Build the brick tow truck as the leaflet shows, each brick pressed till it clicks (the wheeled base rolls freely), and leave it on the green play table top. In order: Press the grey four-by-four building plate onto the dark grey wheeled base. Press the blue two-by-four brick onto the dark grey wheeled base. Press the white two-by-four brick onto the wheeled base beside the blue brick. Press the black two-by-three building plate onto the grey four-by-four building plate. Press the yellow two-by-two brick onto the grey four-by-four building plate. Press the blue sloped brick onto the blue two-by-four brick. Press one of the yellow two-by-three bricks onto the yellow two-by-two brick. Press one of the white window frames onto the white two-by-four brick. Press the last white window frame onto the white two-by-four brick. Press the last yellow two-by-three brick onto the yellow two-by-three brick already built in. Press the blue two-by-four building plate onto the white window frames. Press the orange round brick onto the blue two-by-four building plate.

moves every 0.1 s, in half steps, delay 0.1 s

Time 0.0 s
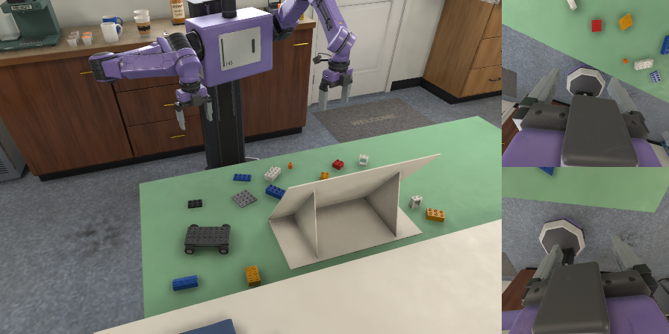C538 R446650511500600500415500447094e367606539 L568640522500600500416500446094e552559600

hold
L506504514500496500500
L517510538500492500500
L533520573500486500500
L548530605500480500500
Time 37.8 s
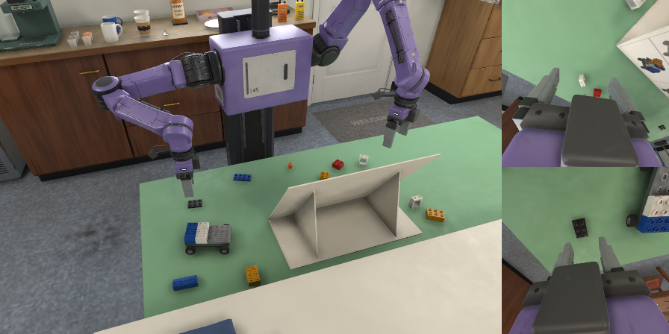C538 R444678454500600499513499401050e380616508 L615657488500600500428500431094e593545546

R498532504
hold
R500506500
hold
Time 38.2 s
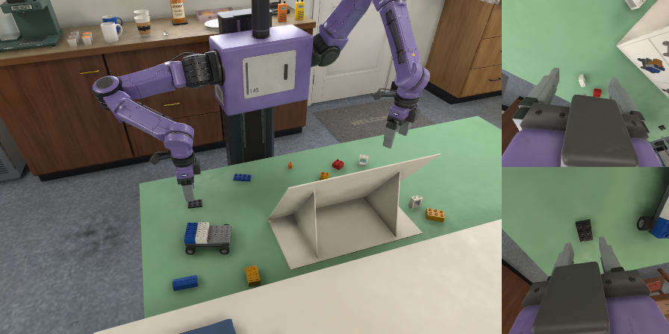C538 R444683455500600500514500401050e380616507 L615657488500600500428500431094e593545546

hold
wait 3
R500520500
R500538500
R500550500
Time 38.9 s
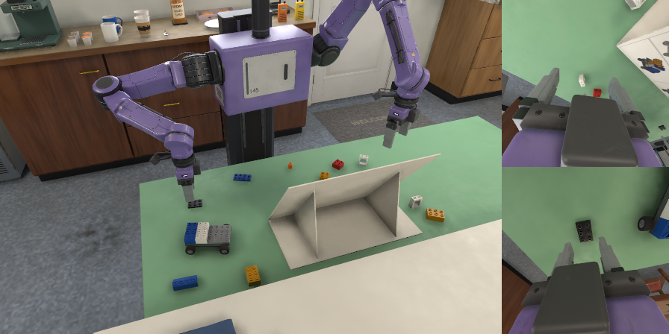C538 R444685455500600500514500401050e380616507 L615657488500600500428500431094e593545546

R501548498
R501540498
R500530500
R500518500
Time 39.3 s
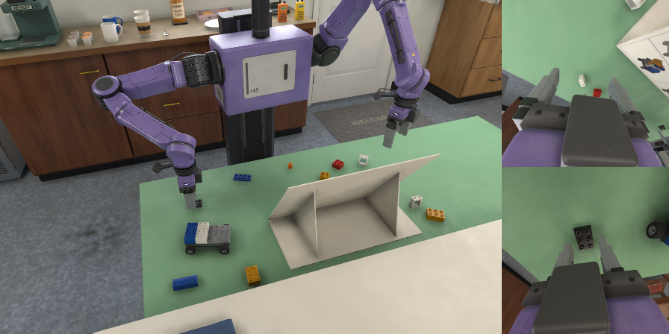C538 R444693454500600500514500401050e380615504 L615657488500600500428500431094e593545546

hold
R500502500
hold
R499500502500500500470
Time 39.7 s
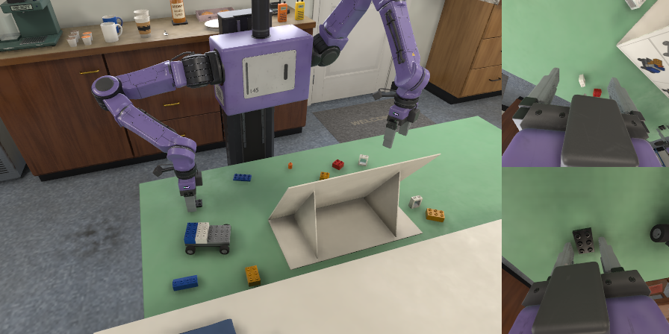C538 R444694454500600500514500401050e381615504 L615657488500600500428500431094e593545546

hold
R500500500
hold
hold
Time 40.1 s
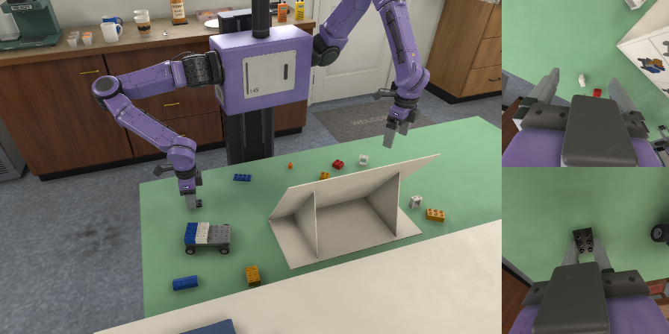C538 R444694455500600500514500401031e381615504 L615657488500600500428500431094e593545546

hold
R500474500
R500446500
R502408496
R509388491
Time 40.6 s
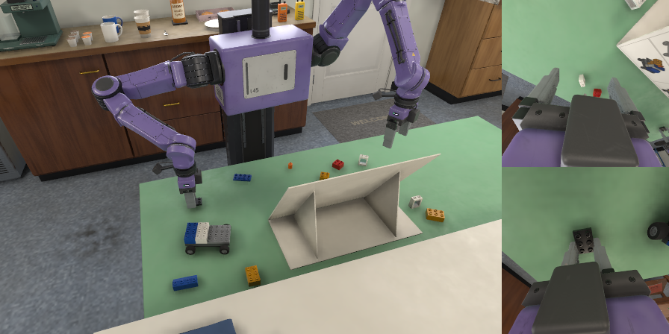C538 R444689454500600500514500401031e380616506 L615657488500600500428500431094e593545546

R532398460502504501500
R555426427502508501500
R576458399502512501500
R587480387500512500500
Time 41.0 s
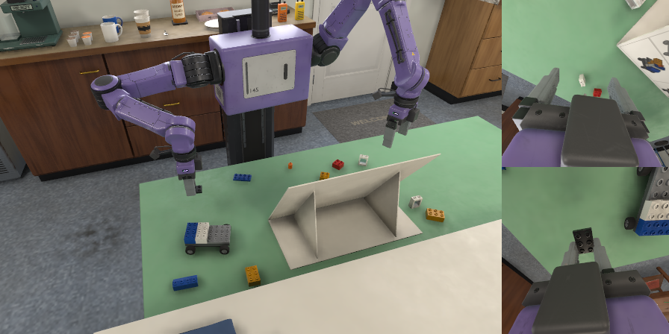C538 R449673447500600500511501401031e384608493 L615657489501600500428500431094e593545546

R588492388498512499500
R586496393496512498500
R578498400496512498500
R570502410497510496500e585476431
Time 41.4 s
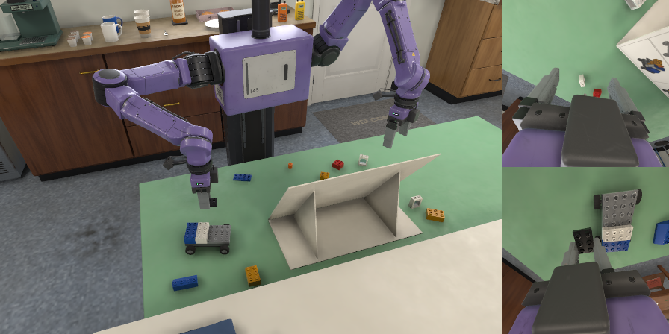C538 R463672428499600501504501400031e400596474 L615657488501600500428500431094e593545546

R558516426499508497500e573492445
R544530444498506499500e560506457
R527540464498504499500
R513542480
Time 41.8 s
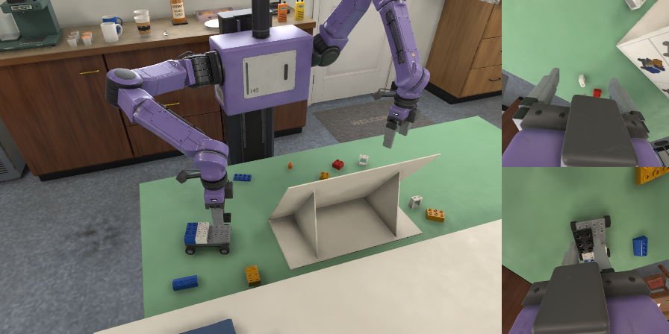C538 R473674416499600501499501400031e412595466 L615657488501600500428500431094e593545546

R504536493
R501526498
R500514500
hold
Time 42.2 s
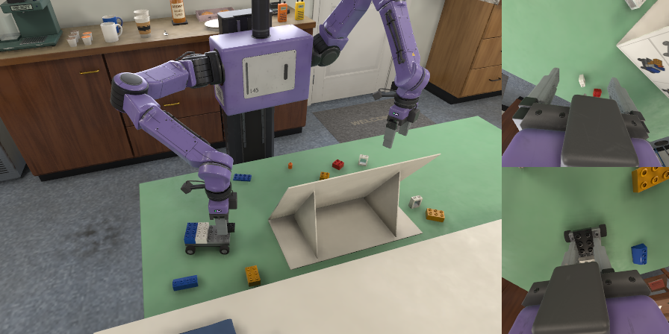C538 R474680414500600500499500400031e413597464 L615657488500600500428500431094e593545546

hold
hold
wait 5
R500506500
R500510500
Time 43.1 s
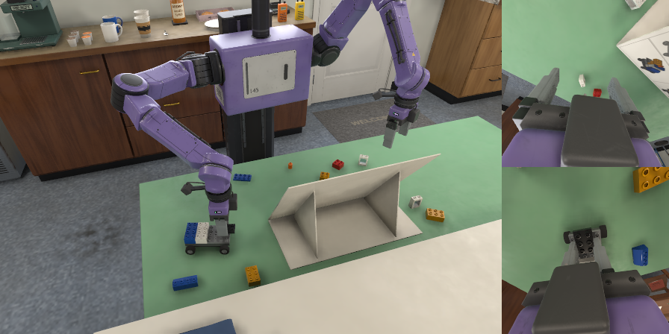C538 R474681414500600500499500400031e413597464 L615657488500600500428500431094e593545546

R500514500
R500512500
R500510500
R500508500
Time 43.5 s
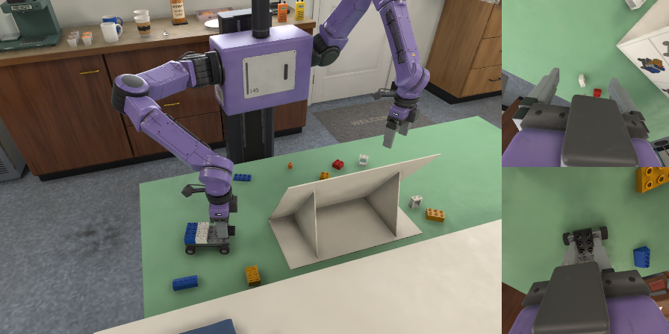C538 R474683414500600500499500400031e414598464 L615657488500600500428500431094e593545546

R500510500
R500512500
R500514500
R500516500
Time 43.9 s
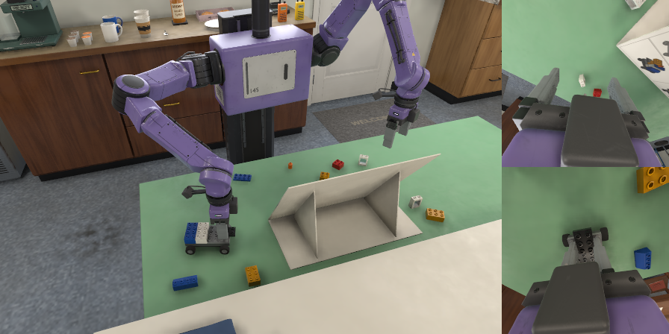C538 R474684414500600500499500400031e414598464 L615657489500600500428500431094e593545546

R498516499502502501500
hold
R497510501
R497504501
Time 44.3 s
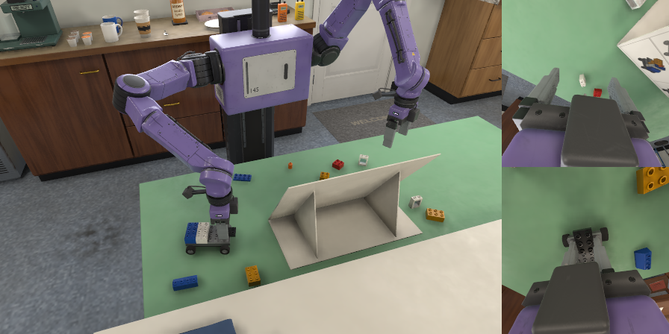C538 R474684414500600500498500400031e414598464 L615657489500600500428500431094e593545546

R497502501
hold
hold
hold
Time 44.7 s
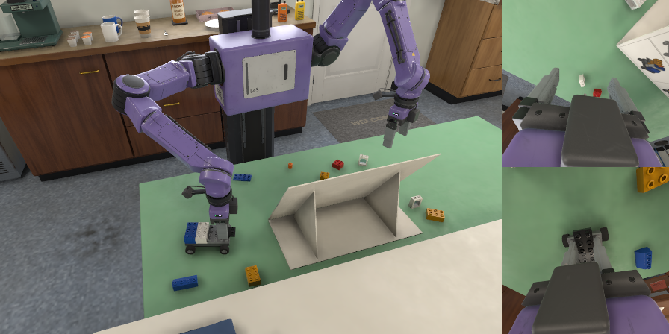C538 R474684414500600500498500400031e414598464 L615657488500600500428500431094e593545546

hold
hold
R500502500500498500514
R500502500500498500510
hold
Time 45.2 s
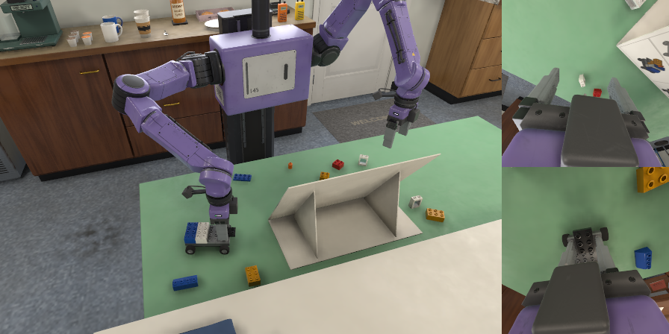C538 R474684414500600500499500400041e414598464 L615657488500600500428500431094e593545546

hold
R500494500
R500478500
R500470500
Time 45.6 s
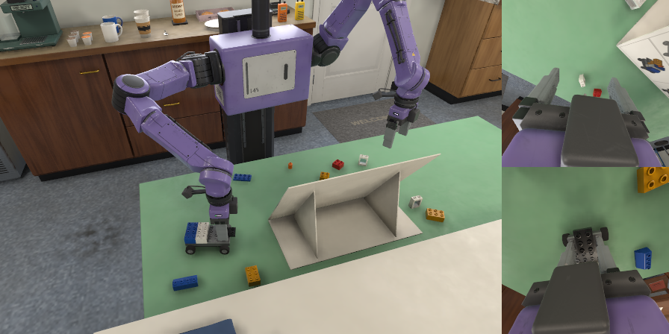C538 R474682414500600500499500400041e414597464 L615657488500600500428500431094e593545546

R498476499
R497488501
hold
hold
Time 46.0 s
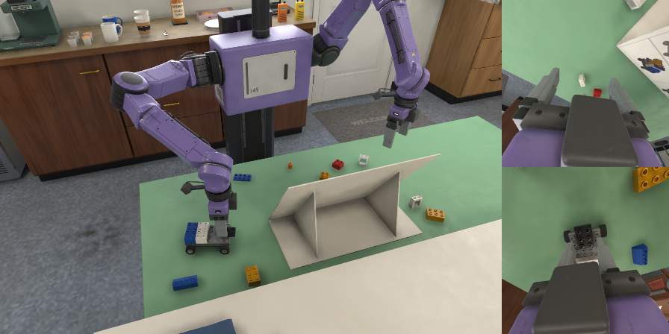C538 R474680414500600500499500400041e413596465 L615657488500600500428500431094e593545546

R500500500
R500500500500500500467
hold
hold
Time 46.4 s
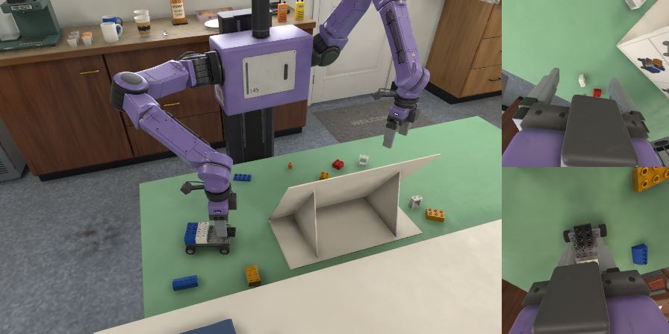C538 R474680414500600500499500400011e413596465 L615657488500600500428500431094e593545546

hold
R500502500
R500508500
R500514500
R500518500e502514496
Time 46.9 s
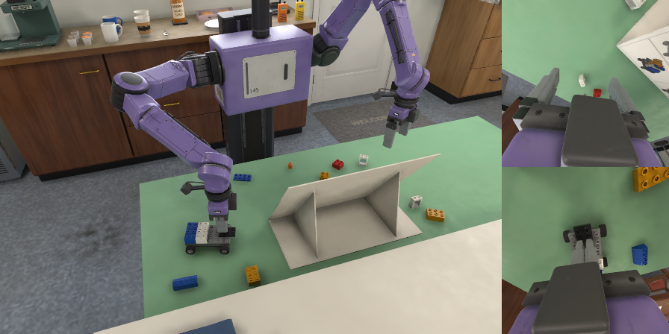C538 R474681414500600500499500400006e413597464 L615657488500600500428500431094e593545546

R500518500
R499518502
R499522502
R499524502501500503500
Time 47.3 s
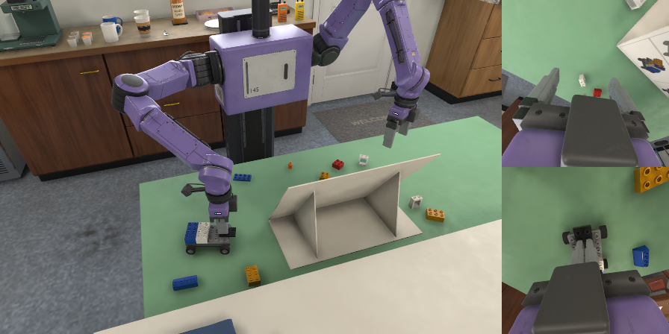C538 R474682414500600500499500400006e413598464 L615657489500600500428500431094e594545546

R497524501502500501500
R497524501505500498500
R495524502506500496500
R495524502504500500500
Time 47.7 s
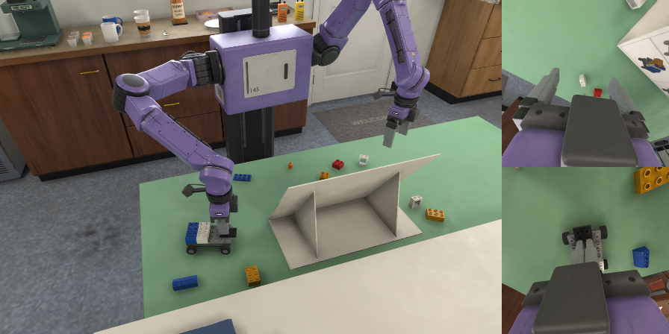C538 R474682414501600500499500400006e414598464 L615657489500600499428500431094e594545546

hold
R495524502501500503500
hold
hold
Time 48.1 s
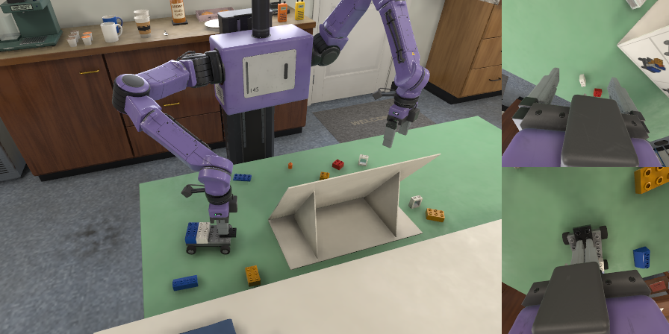C538 R474682414501600500499500400006e414598464 L615657489500600499428500431094e594545546

hold
R496496503
R504470506
R533448528502504501500
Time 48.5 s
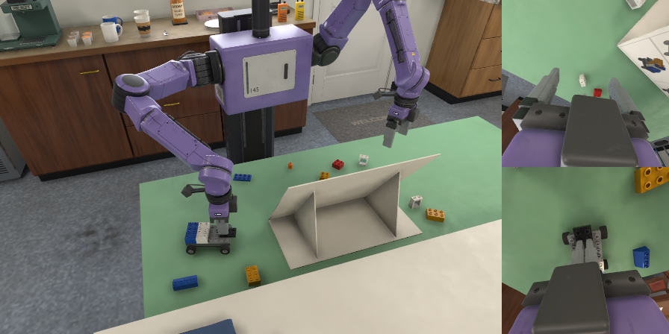C538 R474682414500600501499501400006e413597464 L615657489500600500428500431094e593545546

R567436554500506500500e514466498
R599454584500510500500e535468489
R615480596500510500503e553474480
R622500600500512500500e572476474
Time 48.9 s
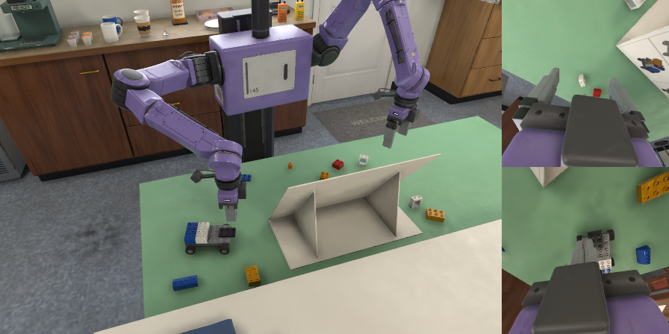C538 R485673424500600501495501400006e418592463 L615657489500600500428500431094e593545546

R624506601500510500509e583478473
R626508605500512500500e599478474
R627506607500510500509e607478478
R627506607500512500500e614480484
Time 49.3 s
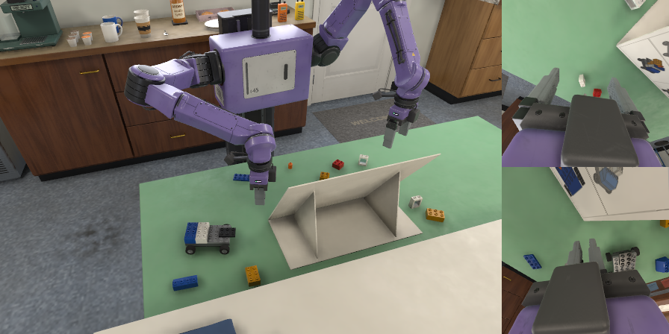C538 R506674441500600500488500401025e433588458 L615657488501600500428500431094e593545546

R626506605501510498508e623486491
R626508605501512498500e628488500
R626508605501512498509e632492509
R626508605501512498500e634496519
